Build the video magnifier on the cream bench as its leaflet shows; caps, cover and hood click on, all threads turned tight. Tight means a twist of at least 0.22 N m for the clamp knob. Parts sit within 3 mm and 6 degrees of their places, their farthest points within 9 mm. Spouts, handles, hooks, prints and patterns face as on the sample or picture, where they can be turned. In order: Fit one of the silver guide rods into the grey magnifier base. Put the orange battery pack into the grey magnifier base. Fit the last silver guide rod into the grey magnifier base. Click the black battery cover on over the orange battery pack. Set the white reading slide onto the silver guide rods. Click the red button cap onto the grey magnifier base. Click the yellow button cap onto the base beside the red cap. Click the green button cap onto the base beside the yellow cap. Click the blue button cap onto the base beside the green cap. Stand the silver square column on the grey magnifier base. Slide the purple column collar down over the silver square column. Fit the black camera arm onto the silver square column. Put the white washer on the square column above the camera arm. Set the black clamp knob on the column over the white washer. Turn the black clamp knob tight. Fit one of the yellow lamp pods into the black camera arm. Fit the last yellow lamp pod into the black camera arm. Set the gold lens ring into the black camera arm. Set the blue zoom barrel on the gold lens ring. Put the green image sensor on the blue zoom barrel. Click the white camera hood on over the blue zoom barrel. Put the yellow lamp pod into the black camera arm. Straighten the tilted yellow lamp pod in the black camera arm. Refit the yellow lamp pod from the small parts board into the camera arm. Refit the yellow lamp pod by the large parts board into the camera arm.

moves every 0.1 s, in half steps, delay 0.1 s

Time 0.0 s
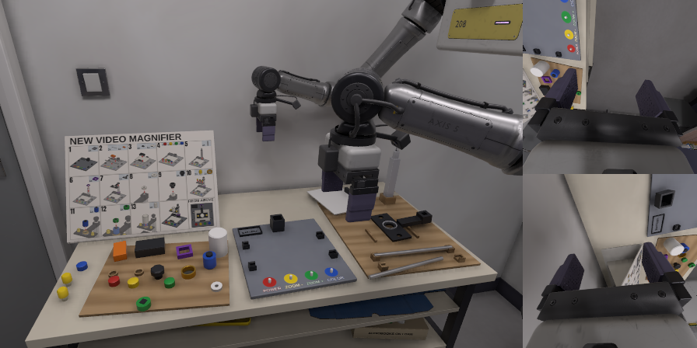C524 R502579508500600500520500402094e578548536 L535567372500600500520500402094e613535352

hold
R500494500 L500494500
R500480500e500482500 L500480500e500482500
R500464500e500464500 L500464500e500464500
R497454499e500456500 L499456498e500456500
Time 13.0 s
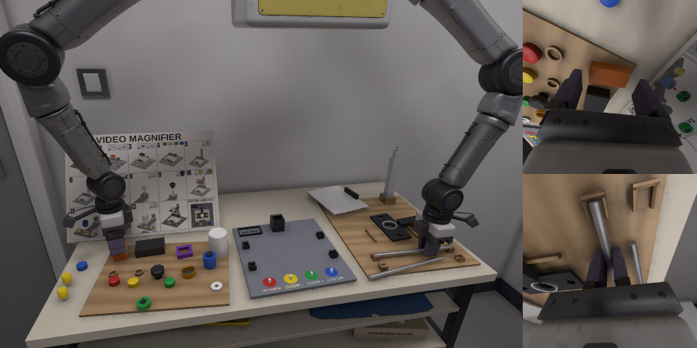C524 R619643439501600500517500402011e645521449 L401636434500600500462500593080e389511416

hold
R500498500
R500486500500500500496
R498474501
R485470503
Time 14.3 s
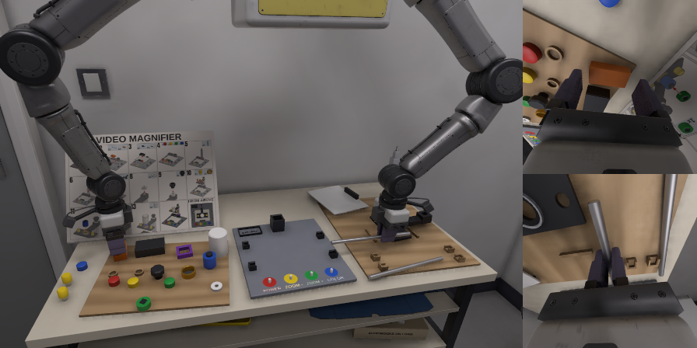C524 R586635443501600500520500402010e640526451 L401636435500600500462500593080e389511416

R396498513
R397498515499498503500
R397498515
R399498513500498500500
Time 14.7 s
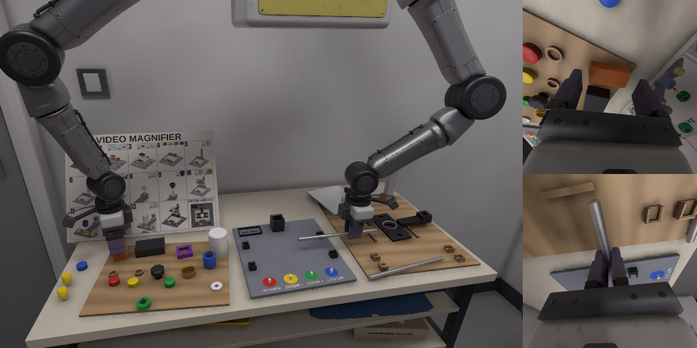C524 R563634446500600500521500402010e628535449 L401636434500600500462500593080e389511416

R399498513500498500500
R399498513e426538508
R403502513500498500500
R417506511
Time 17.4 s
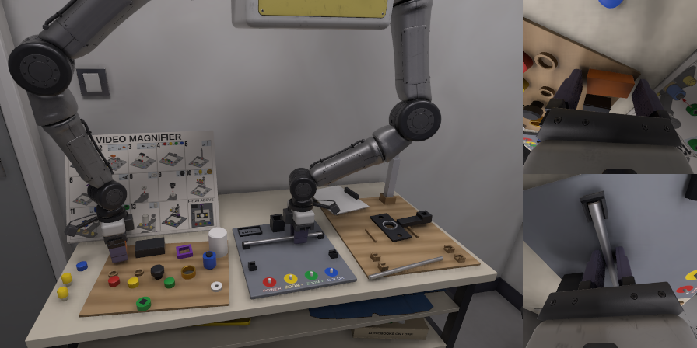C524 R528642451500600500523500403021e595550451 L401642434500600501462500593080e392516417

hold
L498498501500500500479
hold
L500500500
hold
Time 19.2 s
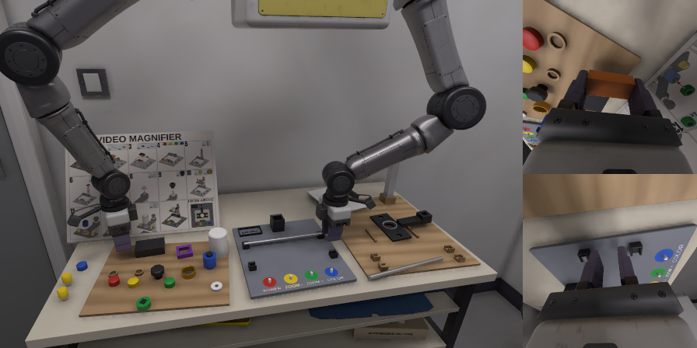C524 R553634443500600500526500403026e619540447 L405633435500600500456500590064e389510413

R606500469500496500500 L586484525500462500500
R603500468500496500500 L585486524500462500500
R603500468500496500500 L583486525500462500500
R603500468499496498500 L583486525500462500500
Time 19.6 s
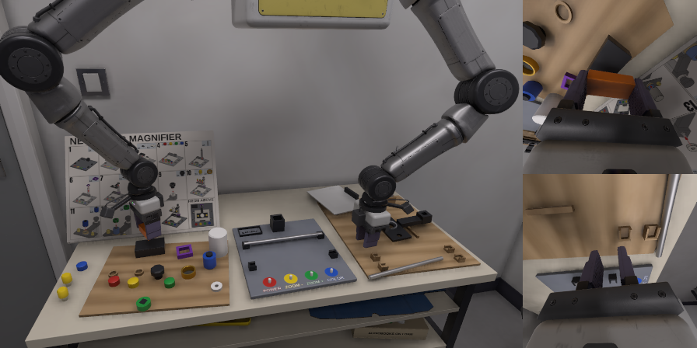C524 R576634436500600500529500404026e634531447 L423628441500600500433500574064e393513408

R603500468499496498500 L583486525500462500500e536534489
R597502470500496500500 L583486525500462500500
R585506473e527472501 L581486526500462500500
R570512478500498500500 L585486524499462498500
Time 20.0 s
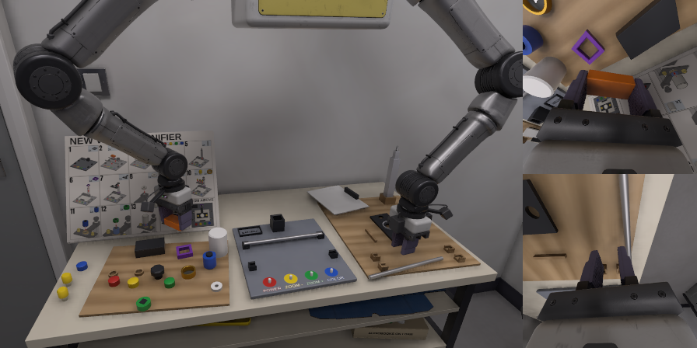C524 R598634429500600500532500405026e644522446 L441625446500600500414500552064e401521405

R542516487 L583484525500464500500
R517518494 L581484526500464500500
R503512498 L583486525500462500500
L583486525500462500500
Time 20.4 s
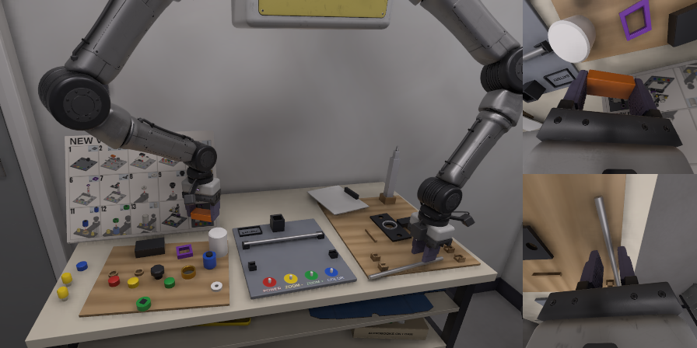C524 R609637426500600500533500406026e645520446 L460622452500600500403500525064e414530402

L585484524502464499500
L581486526502464499500
L577490523500464500500
L571498521500468500500
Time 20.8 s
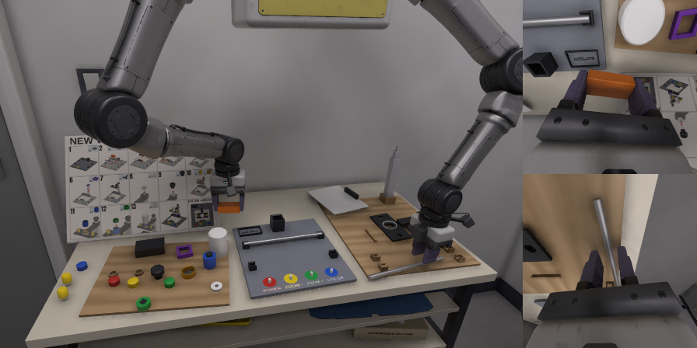C524 R609638426500600500533500406026e645521446 L478619457501600500400501496064e431538399

L553526515500476500500
L535554510500484500500
L516568506e530518528
L504570502500498500500e517514530
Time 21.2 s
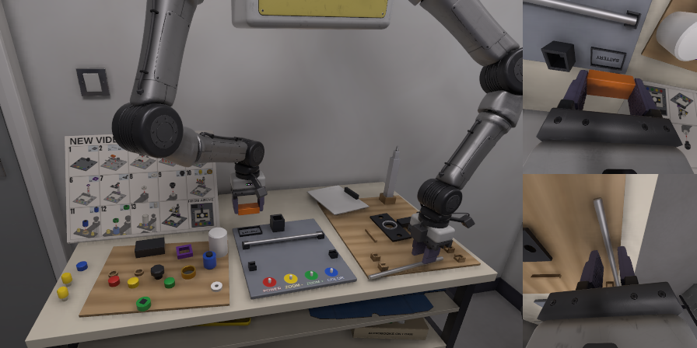C524 R609638426500600500533500406026e645521446 L490624461500600500403500477064e446544401

L497552499
L500530500
L502512499
L500502500
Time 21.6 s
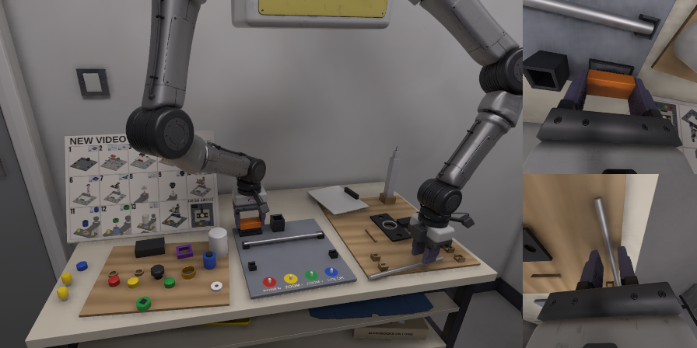C524 R609638426500600500533500406026e644520446 L491636461500600500403500476064e449546406

hold
hold
hold
L499508498
L499518498
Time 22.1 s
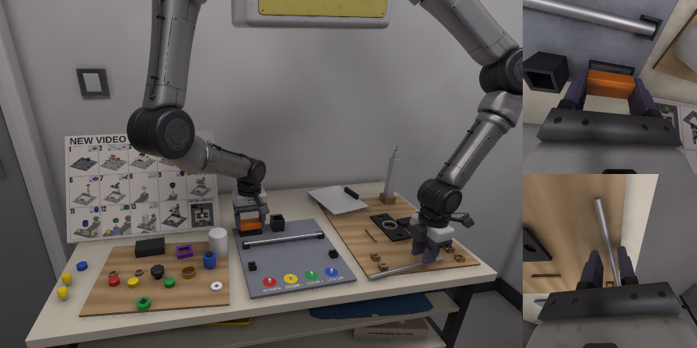C524 R609638426500600500533500406026e644521446 L491637461500600500403500476064e450546406

L500520500
L500518500
L502516499
L499514498
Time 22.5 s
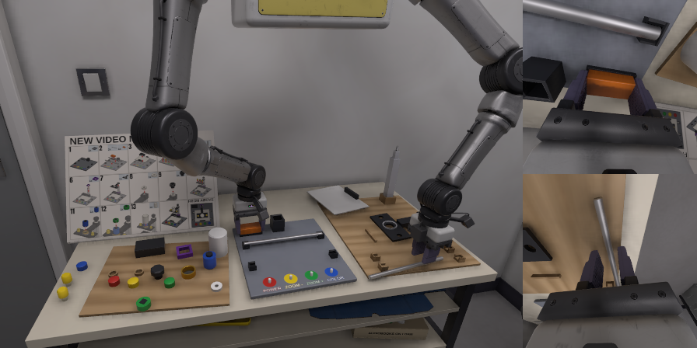C524 R609637426500600500533500406026e644520446 L491640461500600500403500476064e451547407

L499512498
L499510498
L499506498
L499502498
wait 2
R497514499500498500500 L500500500499500498511
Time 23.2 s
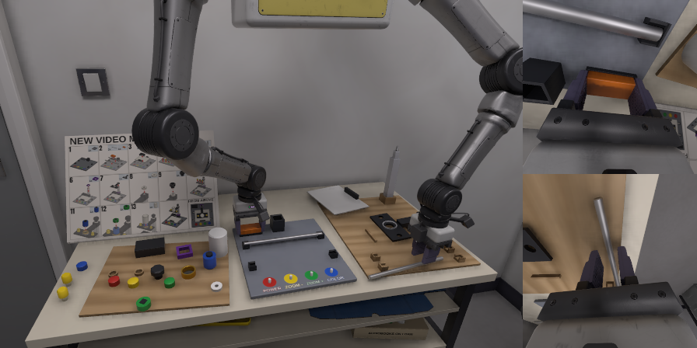C524 R609638426500600500533500406026e644521446 L491641461500600501403500476064e451547407

R494528499 L500498500
R493528500
R500522500
R501514502
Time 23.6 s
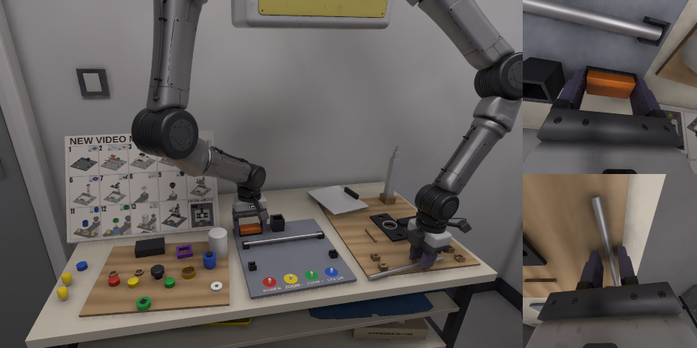C524 R608642426500600500534500406026e641524445 L491641461500600500403500476075e451547408

hold
R500500500
R500500500500500500482
hold
R500500500
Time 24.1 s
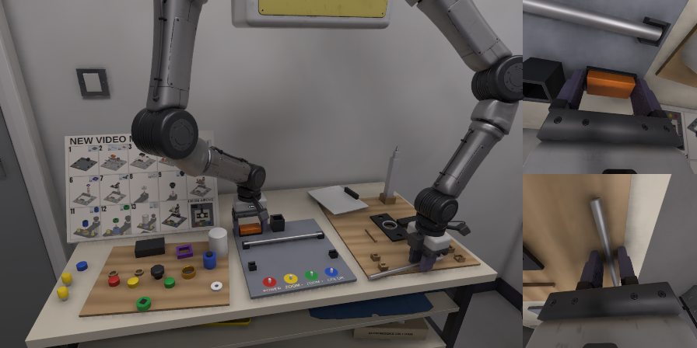C524 R608644426500600500534500406026e640525444 L491641461500600500403500476075e451547407

hold
hold
hold
R500500500500500500496
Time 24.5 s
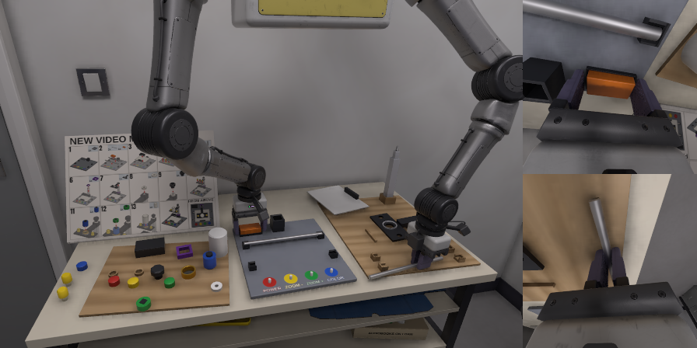C524 R608644426500600500534500406010e640525444 L491641461500600500403500476075e451547407

R500500500500500500496
L500498500
L500486500
R500498500 L497470499500502500500
R500486500 L488450496500508500500
R496470501 L474436493500516500500
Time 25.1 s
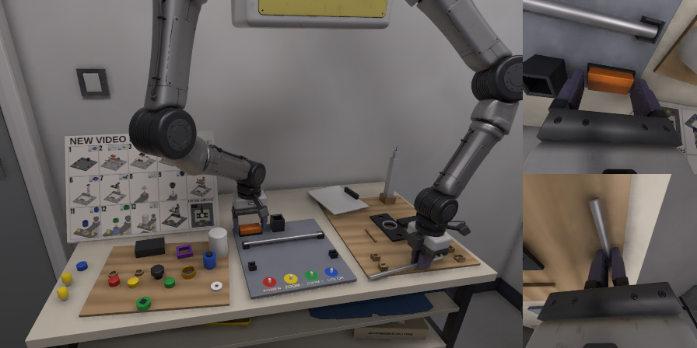C524 R608644426500600500534500406010e640525444 L491637461500600500403500477075e450546406

R478464500 L460444486500526500500
R452464500499502503500 L447458482500532500488e424476493
R422474501499504503500 L440472482500536500500
R401486502500504500500 L440482482500536500500
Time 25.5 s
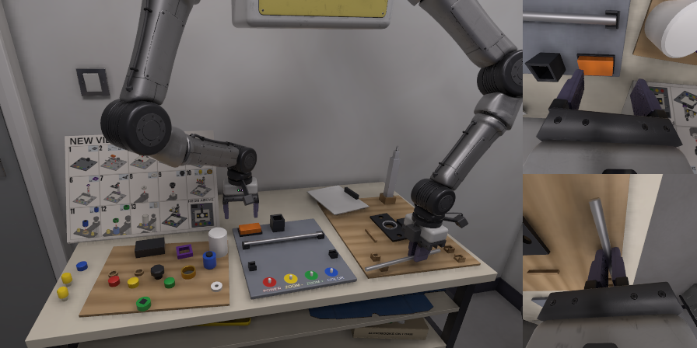C524 R603637426500600500533500406010e643522445 L483625458501600500400501494075e437541402

R390494503500504500500 L442490481500536500500
R390494503500504500500 L442494481500536500500
R391494505500504500500 L443496482500536500500
R390494503501504502500e439540487 L443498482500536500500
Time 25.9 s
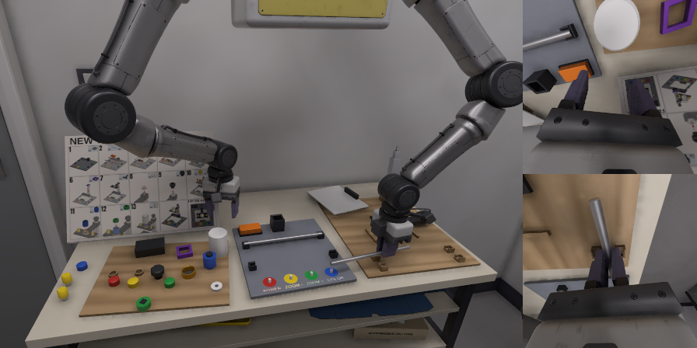C524 R580634426500600500530500405010e634529442 L470622454501600500402501522063e421535402

R390494503499504503500 L442500481500536500500
R392494503498504501500 L443500482500536500500
R392494503500506500500 L443500482500536500500
R394494502 L443500482500536500500
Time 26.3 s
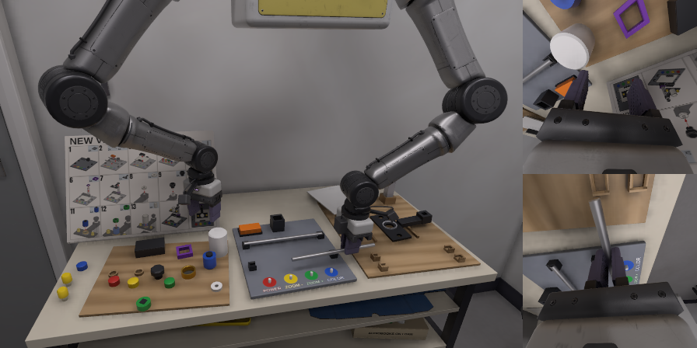C524 R556633427500600500527500404010e620537439 L457622450501600500412501548063e409528404

R407498504501504502500 L442502481500534500500
R427504502 L443502482500536500500
R457512500 L445504481500536500500
R479516501 L445506481500536500500
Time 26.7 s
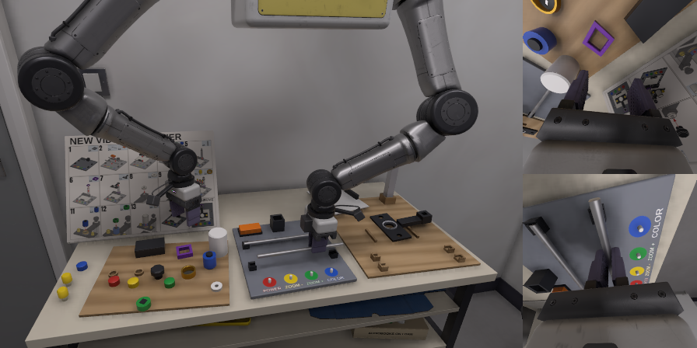C524 R536633428500600500524500403010e604543436 L444622446500600500429500570063e399520407

R496512501 L445508481500536500500
L443510482500534500500
L445516481500534500500
R500498500 L447522482500534500500
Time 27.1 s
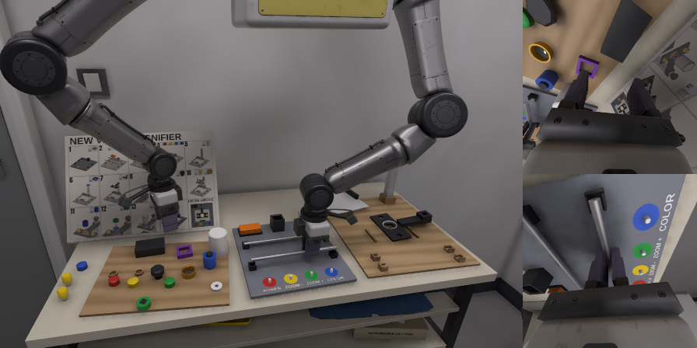C524 R533636428499600500524500403010e601544436 L432624442501600500451500587063e393513410

L454530485500530500500
L464536488500522500500
L481532493500512500500
L493524497500506500500
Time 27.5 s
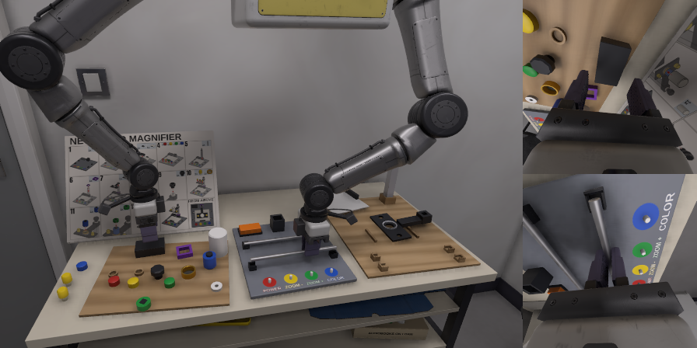C524 R533636428499600500524500403010e601544436 L422630438501600500471500596063e391513412

L497512499
hold
L500500500
hold
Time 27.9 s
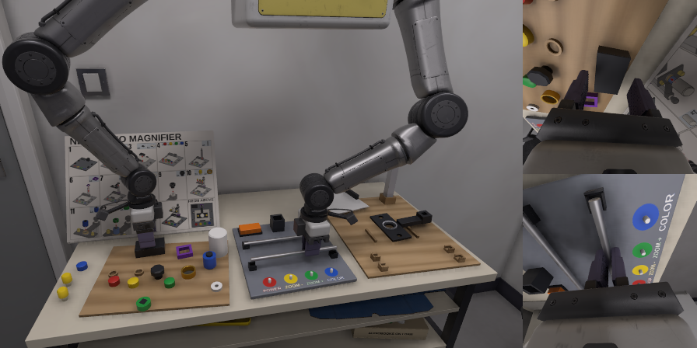C524 R533636428499600500524500403010e601544436 L421634438501600500474500597063e392515413

hold
hold
R499510503499502498500
R501520504
R501524504
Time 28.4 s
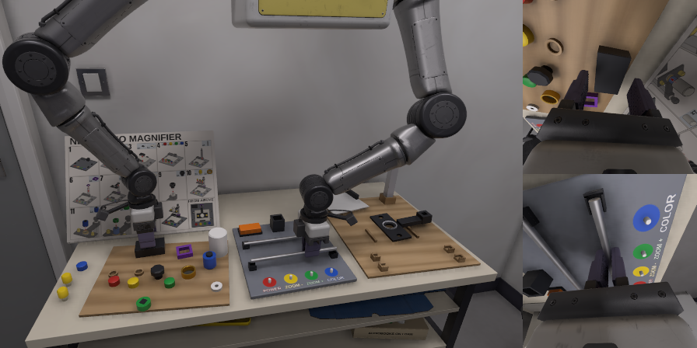C524 R533637428500600500524500403010e600544436 L421634438501600500474500597063e392515413

R498520501
R500510500
hold
hold
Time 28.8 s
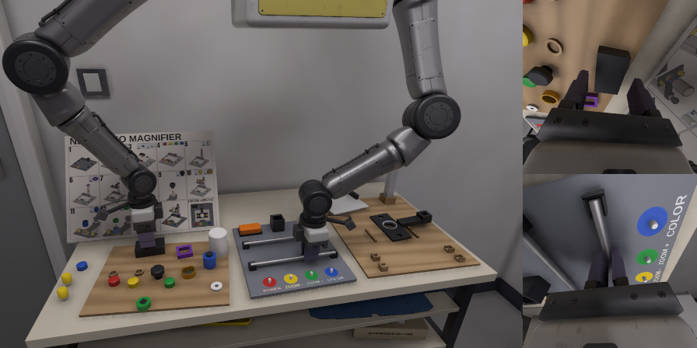C524 R533641428500600500523500403010e598545437 L421634438501600500474500597063e392515413

hold
R500502500500500500511 L500510500
L502522499
L504532499
L502536499499500503500
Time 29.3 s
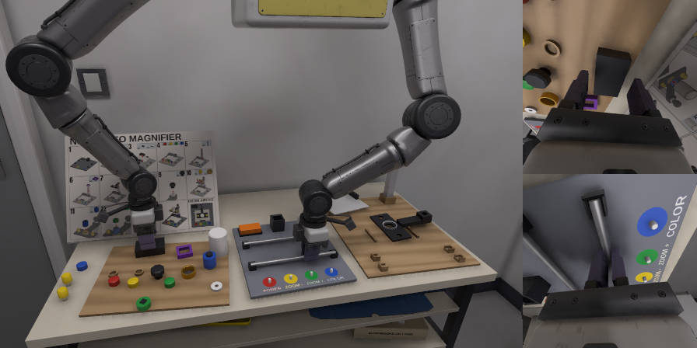C524 R533641428500600500523500403010e598545437 L421636438501600500474500597063e394517414

L500532500
L499520498
L499508498
L500502500
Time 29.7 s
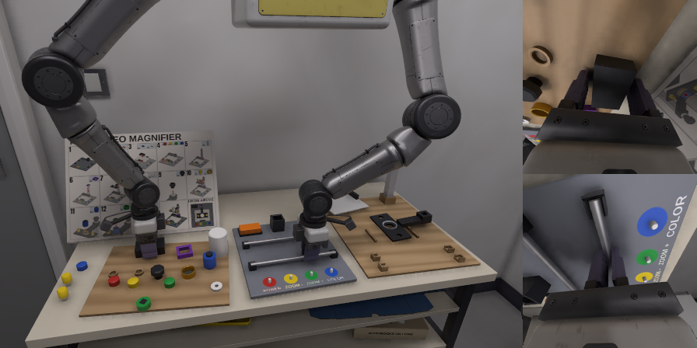C524 R533641428500600500523500403010e598545437 L421643438500600500474500597063e398521415

hold
L500500500500500500475
hold
hold
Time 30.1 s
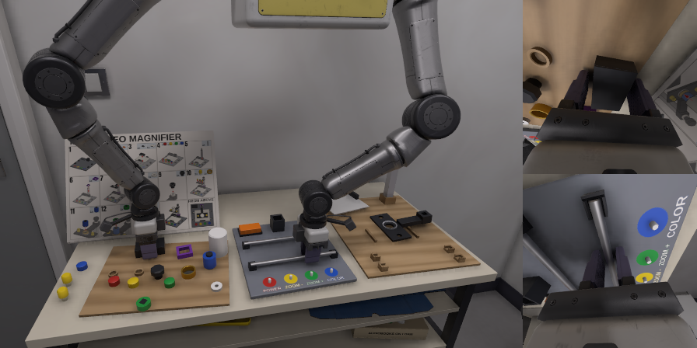C524 R533641428500600500523500403021e598545437 L421643438500600500474500597063e398522415

hold
hold
hold
R500498500
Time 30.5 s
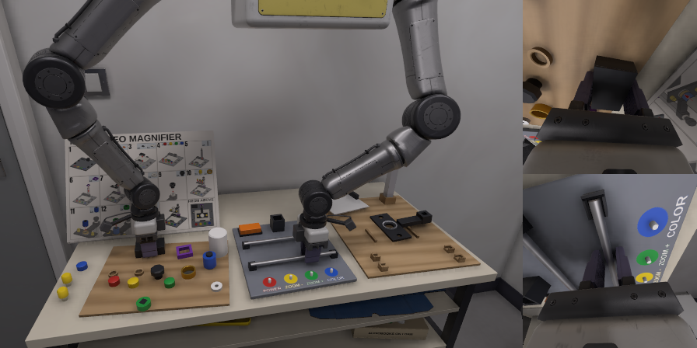C524 R533641428500600500523500403021e598545437 L421643438500600500474500597046e398522415

R500488500
R502474503
R512468518500490500500
R522466538500480500500
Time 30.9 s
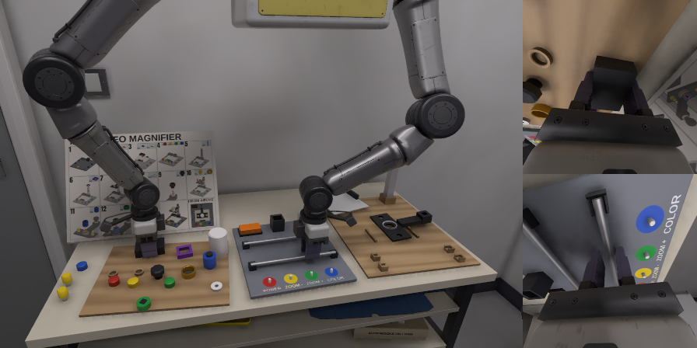C524 R533637429500600500524500403021e600545436 L421643437500600500474500597046e398522415

R533466557500470500500
R535470565500466500506 L501498502
R538472569500464500500 L501486502
R537474567500464500500 L503470501
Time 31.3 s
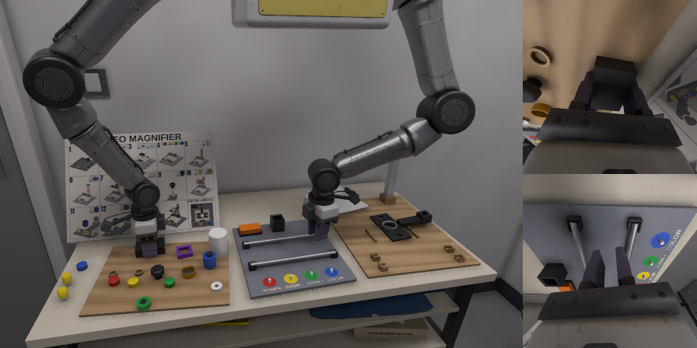C524 R540630441500600500546500411021e610544445 L421642438500600500474500597046e398522415

R538476569500464500500 L514448503
R539478567500464500500e542488575 L533434510
R539478567502464499500 L556436521
R538478569500464500500 L578450528500502500500
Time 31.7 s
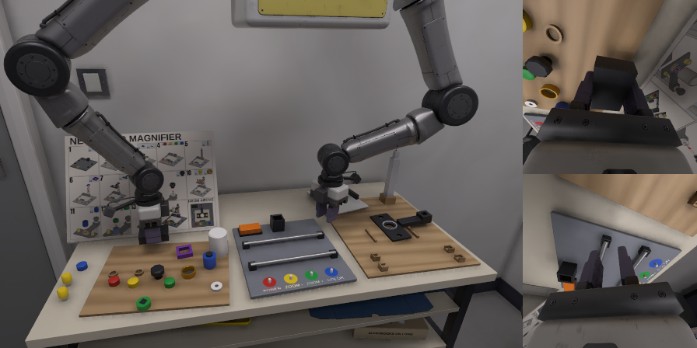C524 R549624456500600500569500427027e621542461 L426630439499600500474500597046e393516413

R538478566499464498500 L592464531
R540476569500464500500 L598476534
R539476567500464500500 L598484534e536544515
R539478567500464500500 L598488534e543550518
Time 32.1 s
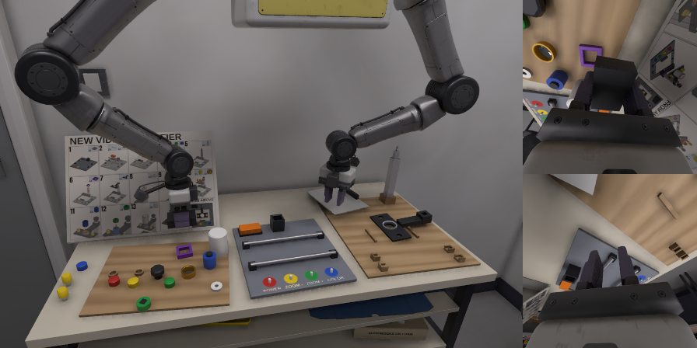C524 R557619471500600500586500449027e629537475 L446623446499600500475500597046e397519412

R537478567500464500500 L597492532
R537476567500464500500 L597494532501502497500
R538476569500464500500 L598496534
R538478569500464500500 L598502534500502500500
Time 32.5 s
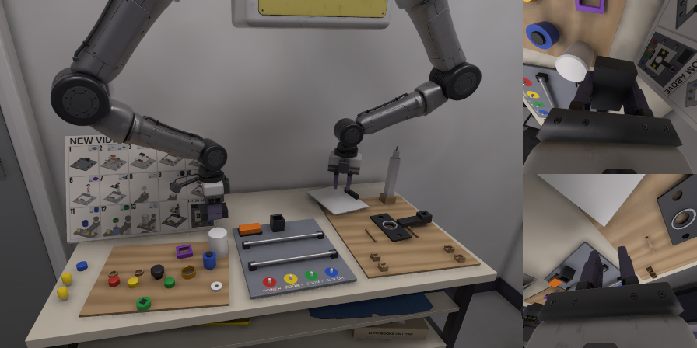C524 R566614486500600500597500475027e636529488 L468621453500600500475500597046e407531416

R539478567500464500500 L595516531
R539478567500464500500 L585530528
R537478567500464500500 L562542522
R537478567500464500500 L539548513
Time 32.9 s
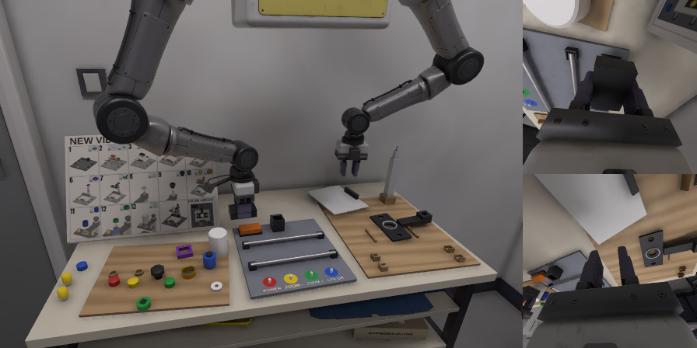C524 R574609501500600500600500502027e642519499 L487626460500600500476500597046e423542421

R537480567500464500500 L518540505
R537484564500466500500 L506526501
R529490555500470500500 L500512500
R524496544500476500500
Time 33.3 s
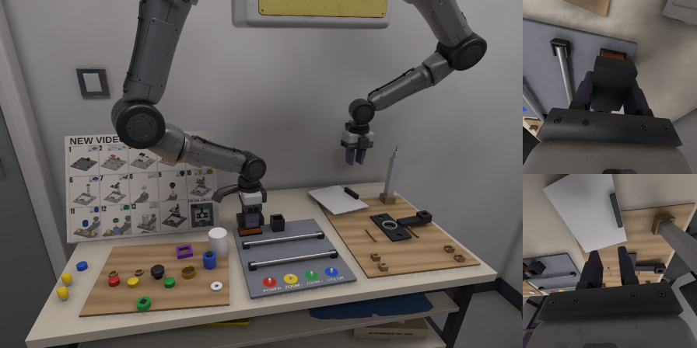C524 R582605516500600500596500529027e646510507 L491634461500600500476500597046e431546424

R517502530500484500500
R512506518500490500500
hold
R499502503
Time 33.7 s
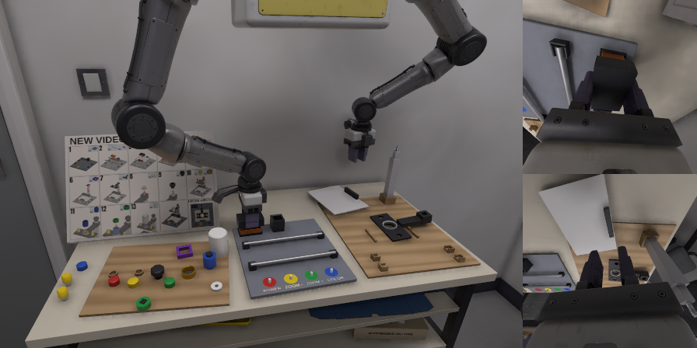C524 R586605521500600500592500539027e647506509 L491634461500600500476500597046e431546424

hold
R500500500
L500502500
L499510498
L501518497500502500500
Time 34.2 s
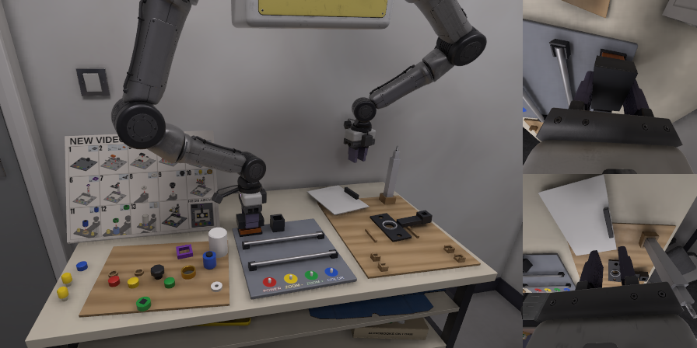C524 R585605521500600500592500539027e647506509 L491634461500600500476500597046e431546424

L501526497
L500528500
L500526500
L500522500
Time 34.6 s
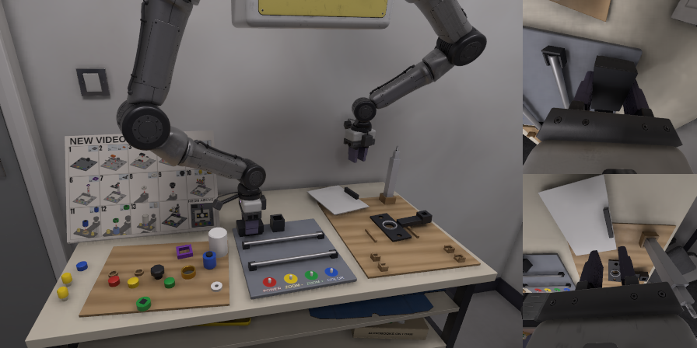C524 R585605521500600500592500539027e647506509 L491640461500600500477500597046e434547425

L500520500
L500520500
L500524500
L500528500
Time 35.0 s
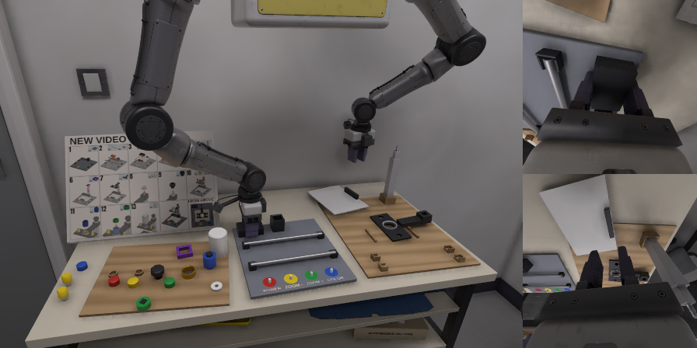C524 R585605521500600500592500539027e647506509 L491642461500600500477500597046e435547426

L500530500
hold
L500524500
L500518500
L500514500
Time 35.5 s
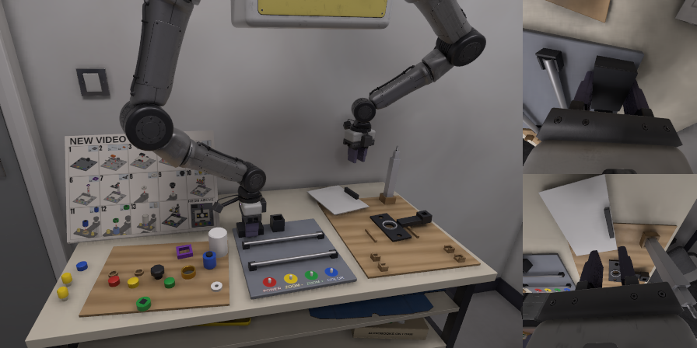C524 R585606521500600500592500539027e646506509 L491642461500600500477500597046e435547426

L500510500
hold
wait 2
R500514500500498500500 L500506500500500500511
R498530501 L500502500
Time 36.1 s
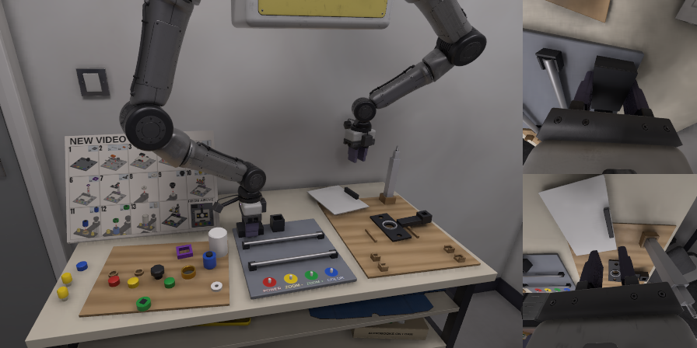C524 R585605521500600500592500539027e647506509 L491642461500600500477500597046e435547426

R497542499
R500548500
R500552500
R499554498
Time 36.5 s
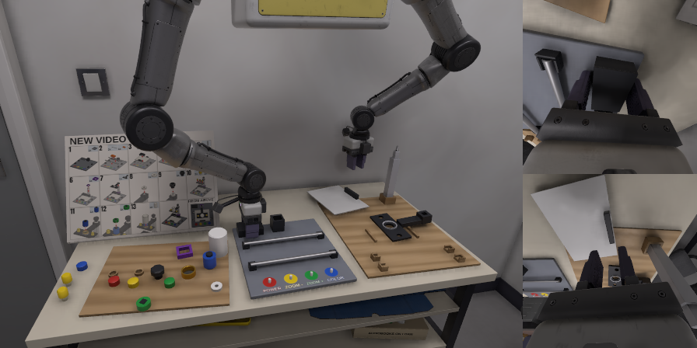C524 R585614522500600500592500540027e643511509 L491642461499600500477500597057e435548426

R499554498
R500552500
R501550502
R500552500
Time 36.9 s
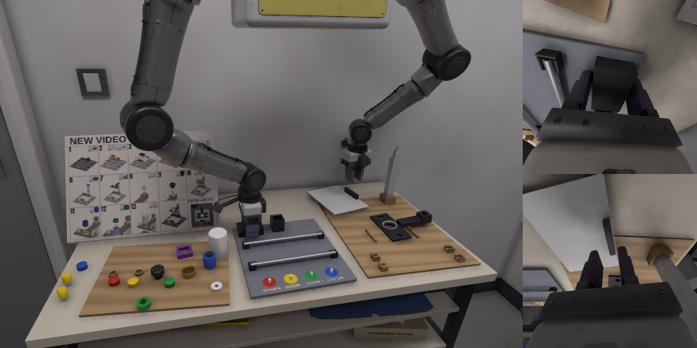C524 R585626521500600500592500540027e637518509 L491642461500600500477500597057e435547426

R499552498
R499548498 L500498500
R500538500 L500484500
R501526502500500500481 L497468499
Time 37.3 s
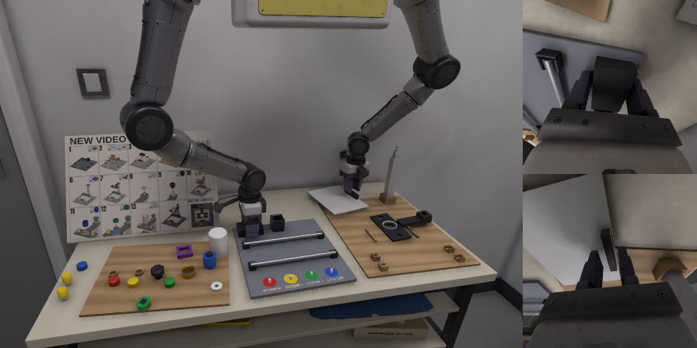C524 R585637521500600500592500540027e631524508 L491642461500600500477500597057e435547426

R501514502 L493446497500498500500
R500504500 L487430492500494500500
L469426478500482500500e447472466
L447434463500470500500
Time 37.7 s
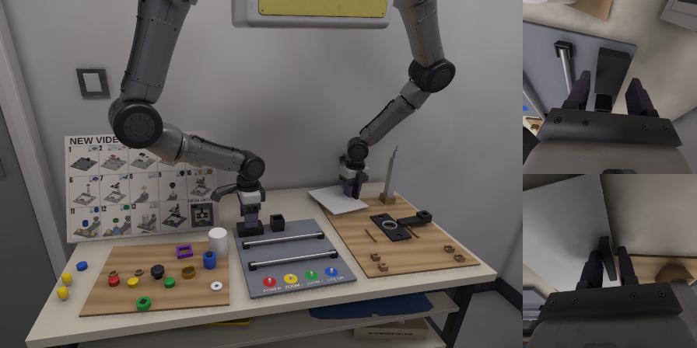C524 R585641522500600500592500540022e628526508 L490630460500600500475500597057e429545422

L433456456500464500500
L431478452500462500479
L431492452500462500500
L429502453500462500500
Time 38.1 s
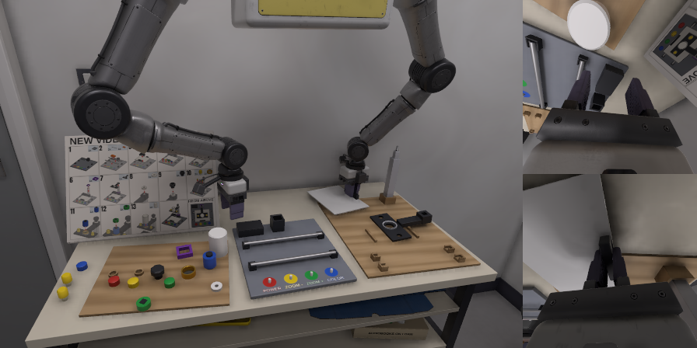C524 R585640521500600500592500540012e629526508 L477620451500600500451500587057e416536411

L430508455500462500500
R500498500 L432510454500462500500
R500486500 L431512452500462500500
R497470495500502500500 L431512452500462500500
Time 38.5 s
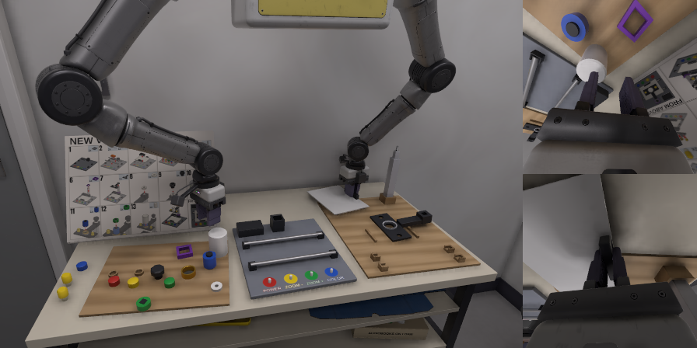C524 R585640521500600500592500540012e629526508 L461621441500600500428500570036e409526402

R486454478500510500500 L432512454500462500500
R474444457500520500500 L432512454500464500500
R463454440498530501500 L431512452500464500500
R457470430498536501500 L431512452500462500500
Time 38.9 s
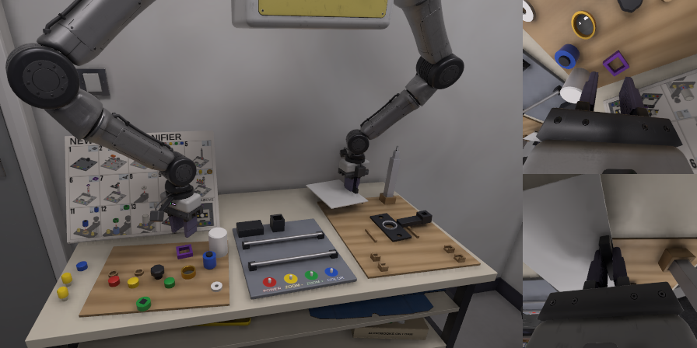C524 R582631517501600500595499533012e634523506 L446624431500600500411500546036e404517395

R454484425500536500500 L431512452500462500500
R454490425500536500500 L431512452500462500500
R456494426501536502500 L432514454500462500500
R456496426501536502500 L431516457500462500500
